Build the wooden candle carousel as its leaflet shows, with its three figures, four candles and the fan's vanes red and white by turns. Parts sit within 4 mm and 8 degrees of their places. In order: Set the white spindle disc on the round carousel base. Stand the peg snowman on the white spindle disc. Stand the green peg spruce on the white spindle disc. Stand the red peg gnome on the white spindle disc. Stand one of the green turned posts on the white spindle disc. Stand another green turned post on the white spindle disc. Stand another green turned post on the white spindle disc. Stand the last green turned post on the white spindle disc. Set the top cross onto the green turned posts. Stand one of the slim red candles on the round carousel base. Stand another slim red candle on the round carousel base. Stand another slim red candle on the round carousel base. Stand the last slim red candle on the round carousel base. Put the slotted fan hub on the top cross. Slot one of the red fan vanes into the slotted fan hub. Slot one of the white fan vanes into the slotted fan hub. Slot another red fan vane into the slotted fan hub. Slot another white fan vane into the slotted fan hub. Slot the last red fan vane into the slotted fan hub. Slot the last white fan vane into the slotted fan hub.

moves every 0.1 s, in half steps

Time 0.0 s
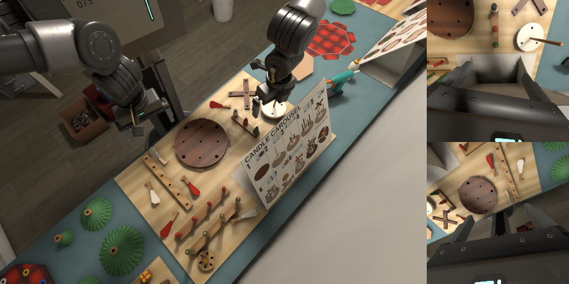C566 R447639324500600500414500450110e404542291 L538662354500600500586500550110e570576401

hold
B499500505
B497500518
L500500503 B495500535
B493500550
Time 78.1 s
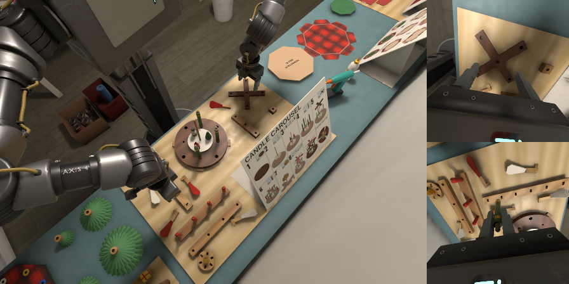C566 R452683289500600499430501572016e405582268 L526701411500600500569500428080e559598449

R465492609e526500506 L499518502
R468494612e541506511 L500510500
R475494613e563502519 L500504500
R485494613502500501500
R502496615
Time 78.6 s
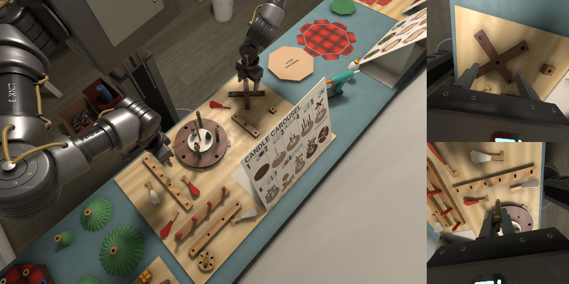C566 R445681317500600499431501572016e418582272 L526704411500600500570500428080e558599449

R515500615
R530498610e625508575
R536502606e622506582
R531514584
R522522561
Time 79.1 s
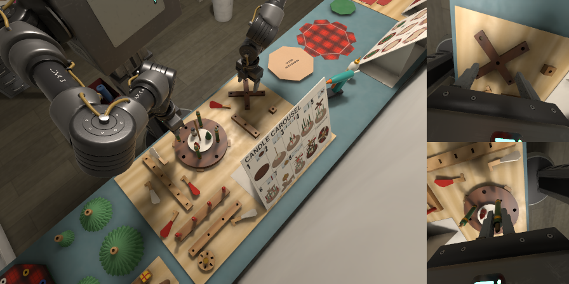C566 R452682344500600499430500572016e447586290 L526704411500600500570500428080e558600449

R511528530
R504524508
R498518499
R498510499
hold
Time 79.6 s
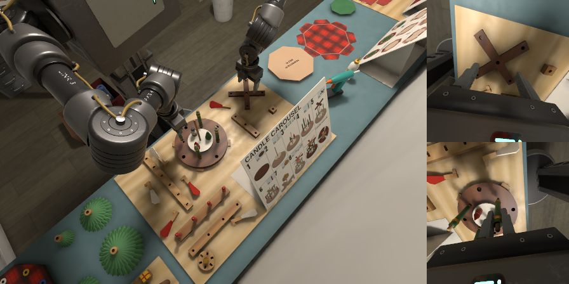C566 R453687347500600500431500572016e450591293 L525704411500600500570500428080e558599449

hold
L500500500
hold
hold
R502508501 L500522500
R503516503 L500544500
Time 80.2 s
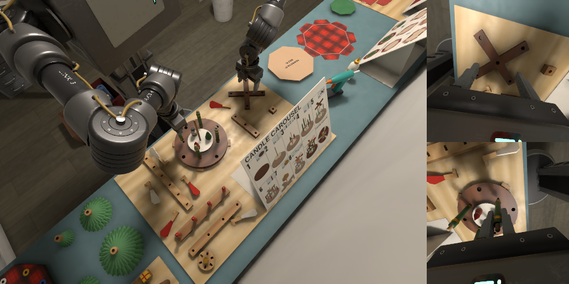C566 R453688347500600500431500572016e450592293 L526705411500600500570500428080e558601449

R502520501 L500560500
R501516498 L500560500
R500512500 L498548499
R499510502 L497532500500500500460
R499512502 L499514502500500500460
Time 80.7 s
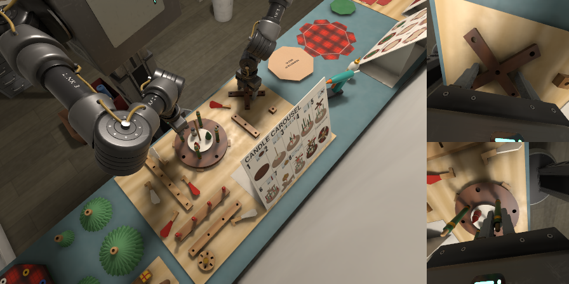C566 R454692348500600500431500572016e450596294 L525718411500600500570500428080e556610449

R500514500 L500504500500500500460
R500514500 L500500500500500500460
R500514500 L500500500500500500460
L500500500500500500490
L500500500500500500490
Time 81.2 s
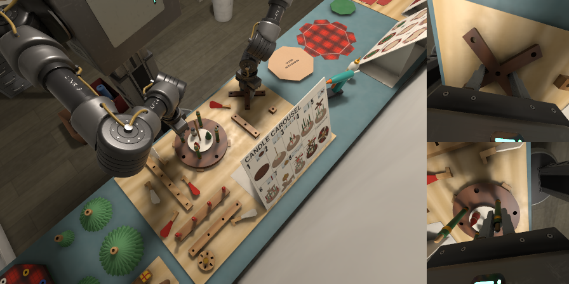C566 R454695348500600500431500572016e450599294 L526719411500600500570500428053e556611449

L500500500500500500490
hold
hold
hold
hold
R500500500500500500513
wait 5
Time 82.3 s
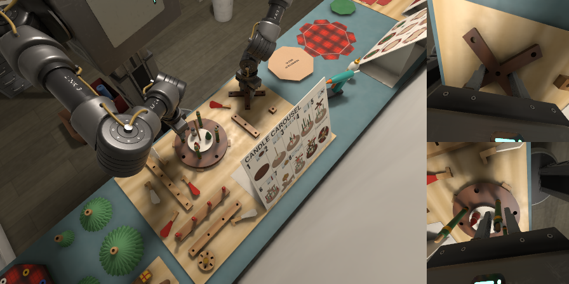C566 R454695348500600500431500572029e450599294 L526719411500600500570500428053e556611449

R500482500 L498484499
R500448500 L495452496e510464495
R500422497 L488424487e511446483
R499416492500502500500 L478408473e509438468
R497434463500506497500 L470404464e505438457
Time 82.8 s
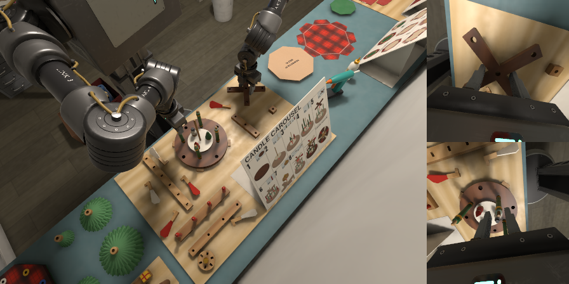C566 R454682347500600500431500572029e450586293 L523706408500600500570500428053e558602446

R497464424502512494500 L467404462e500432448
R495490394504516493500 L467404459e495428444
R494502380505518491500 L467402456e493422444
R493506381505518491503 L461408454e484426439
R496506384502520491500 L456416450e477434434
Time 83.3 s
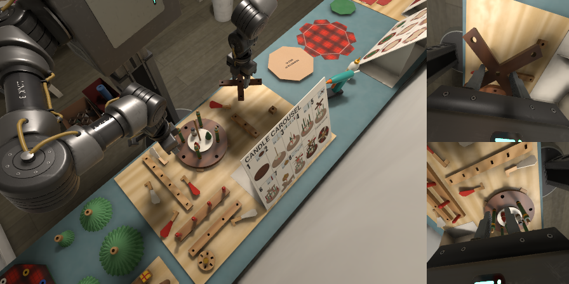C566 R453677325506600502440502580029e422582273 L516683399500600500570500428053e556583432

R498508385502520491500 L448428440e470442424
R499510384505518491500 L442440432e459448415
R497514382505518491500 L437454426e452460412
R496514381503518490500 L434464420e446470412
R496514384502518491500 L431470418e443478415
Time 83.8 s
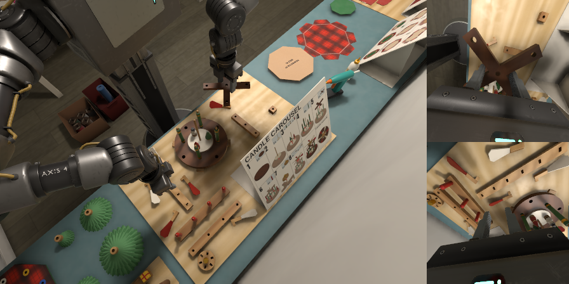C566 R452681292515599504455503590032e394584266 L500667380500600501570500428053e545571411

R496514387505518491500 L431474421e441482421
R499516387505520491500 L431474421e437482426
R498520385505520491500 L432474419e429480429
R498526391504518493500 L432474419e422470434
R500530401504516493500 L432474419e415458439
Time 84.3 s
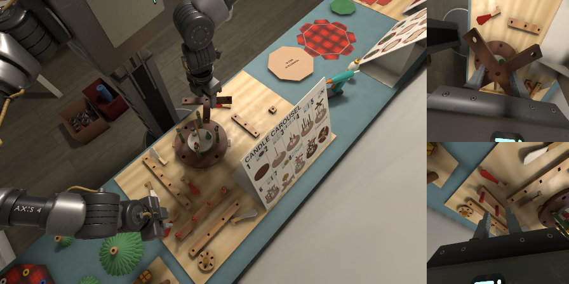C566 R451686264522597506471501596032e383587265 L482660360500600501570501428053e527566391

R503530429502512494500 L440484428
R506530465 L453502444
R506522492 L470516467
R506514502500500500500 L489522485
R505506504 L501520498
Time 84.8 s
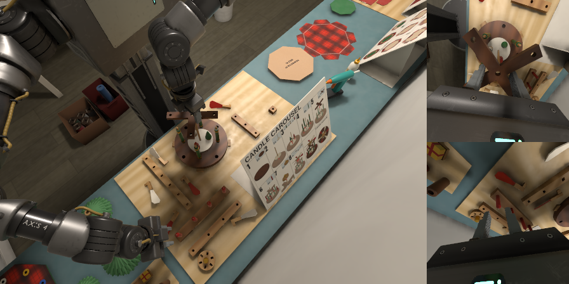C566 R452692254525597506476500597032e385591265 L472661347500600501570500428053e514565382

L500514503
hold
hold
L500500500
hold
hold
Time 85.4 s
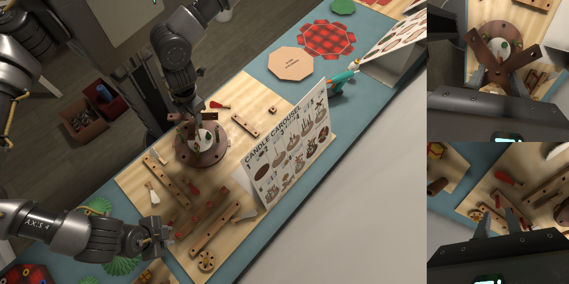C566 R452692254525597506476500597032e385592265 L472663347500600500570500428053e515567382

hold
R504520501 L501508498
R509542502 L501516498
R513560503 L503518500
R516558503 L503514500
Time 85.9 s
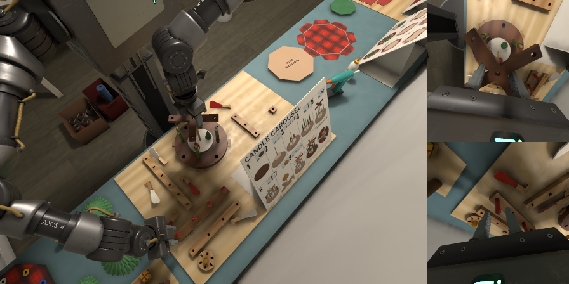C566 R454701255525597507476500597032e388596266 L472665347500600500570500428053e515569381

R513546503 L500512500
R509530502498500499468 L499516502
R504514501 L499530502
L499546502
L500556500
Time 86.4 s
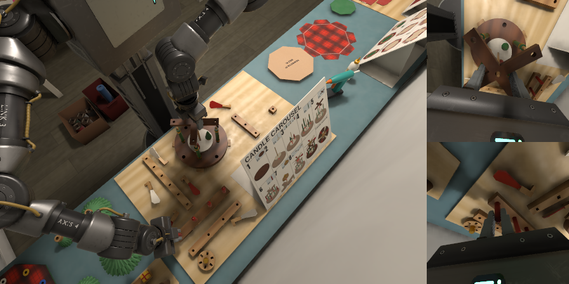C566 R456707255525597506476500597013e392601267 L472673347500600501570501428053e514574380

L503556500
L502540501e494524495
L500522500
L499512502
L499512502
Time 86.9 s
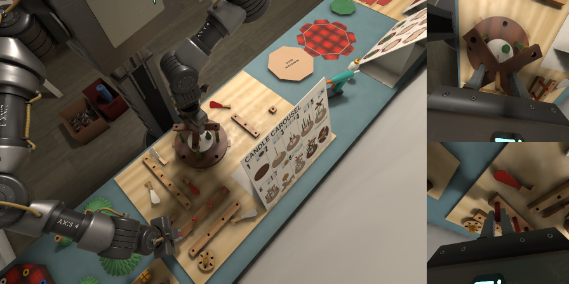C566 R456707255526597506476500597013e392601267 L472681347500600501570500428053e513580379

L500516500
L500518500
L500514500
hold
hold
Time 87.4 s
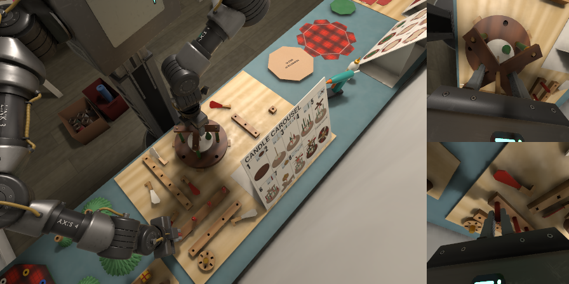C566 R456707255526597506476500597013e392601267 L472684347500600500570500428053e513582379

L502502501
hold
L502502501500500500513
hold
hold
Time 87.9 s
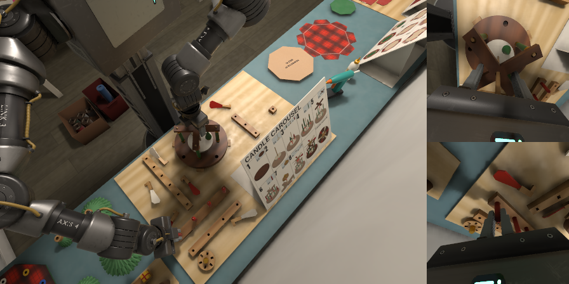C566 R456707255525597506476500597013e392601267 L472684347500600501570500428061e513583379

hold
L500500500
hold
R499480502 L500482500
R500448503 L500450500
R501434524500496500500e484456491 L505426504
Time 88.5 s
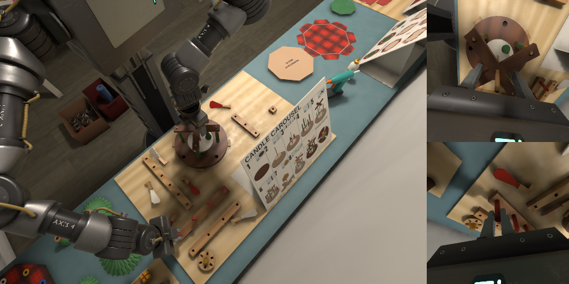C566 R456702255526596506476500597013e390598266 L472680347500600500570500428066e514580379

R499450562500488500500e484462494 L512426513500502500500
R498470595500480500500 L535440530500506500500
R497484612502478501500 L562462547500510500500
R500490618502476501500 L582476561500514500500e575466563
R500492621502476501500 L588482567500514500500e572468569
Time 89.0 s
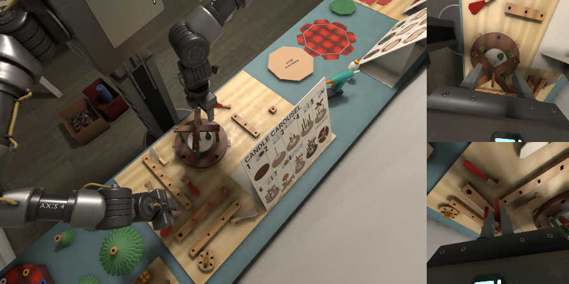C566 R455694277524597510461500592013e388592266 L483667356500600500565500424066e525568389

R500490621500476500500 L588482569502514501500
R497490618500478500500 L585480570502514501500
R497490618500476500500 L584480568500514500500
R497490621503476500500 L587482568500514500500
R497492621503476500500 L587482568500514500500e553478595
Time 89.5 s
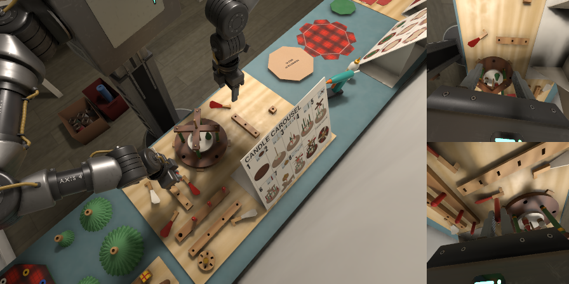C566 R455692305522597514445501583013e396594266 L503662371500600500556500417066e543562411

R499492619502476501500 L588482569501516498500e548474598
R497498602500480500500 L587480568501514498500e539480596
R498512574500486500500 L585480567500514500500e534486599
R498524543500492500500 L583480565500512500500e530486604
R499526517 L583476565500510500500e521482605
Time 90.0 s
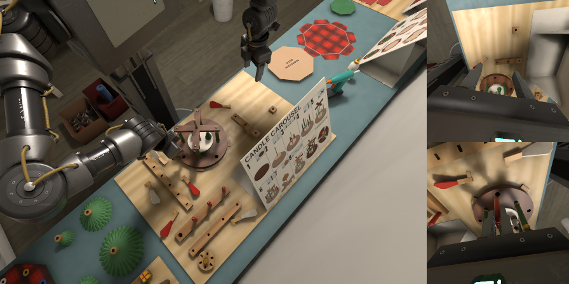C566 R455693330519597518431500573013e411599271 L527657390500600500544500410066e553558437

R500520503 L565480550500508500500e512488578
R500512500 L533488526e506494542
R498506499
hold
L498500499
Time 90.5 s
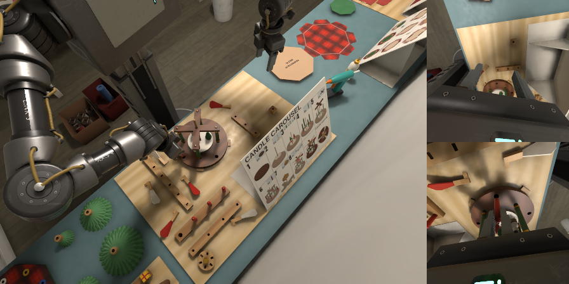C566 R454696331519597518431500572013e411602271 L536654397500600499540500409066e555556448

R500500500
hold
hold
hold
hold
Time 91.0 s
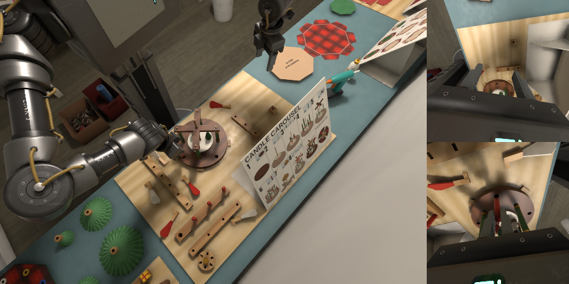C566 R454696331519597518431500572013e411602271 L536654397500600499541500409066e555556448

hold
R500508500
R500516500
R499520502
R499516502
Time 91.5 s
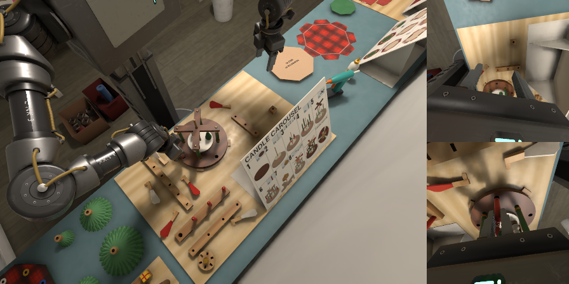C566 R454699331519597518431500572013e411604271 L536654397500600500541500409066e555556448

R500512500
R501512498
R500514500
R499516502
R500516500e503508503
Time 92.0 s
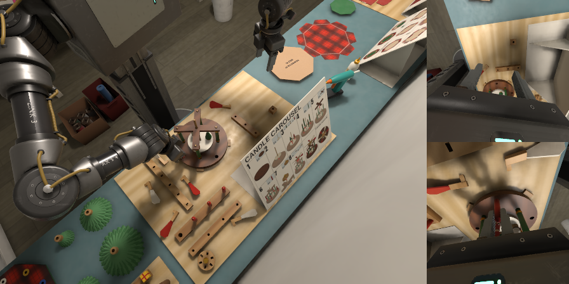C566 R454703331519596518431500572013e411607272 L536654397500600500541500409066e555556448

R500514500e503506503
R500510500e502504501
hold
hold
R500500500500500500513
hold
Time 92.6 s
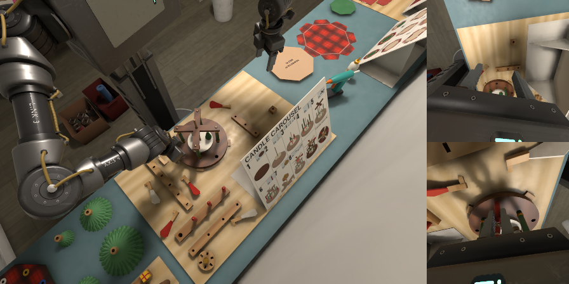C566 R455705331519597518431500573013e411607272 L536654397500600500541500409066e555556448

hold
hold
R497494500
R491468495
R489438485500498500500
